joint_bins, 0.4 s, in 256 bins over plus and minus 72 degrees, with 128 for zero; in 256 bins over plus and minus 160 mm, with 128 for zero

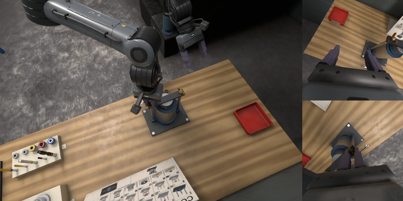R joints 114 42 -122 84 -77 19 -2, 555 -337 236, 0 0 -100, -75 -66 0, 16. L joints 111 -2 -111 102 -72 -23 12, 515 -61 244, 64 -3 -77, -5 -100 0, 77. Torso joints 451. Base. Camera 793 -456 821, -38 20 -90, 59 81 -7

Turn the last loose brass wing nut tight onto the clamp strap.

128 128 128 128 128 128 128 153 128 128 128 128 128 128 128 209 128 128 128 128
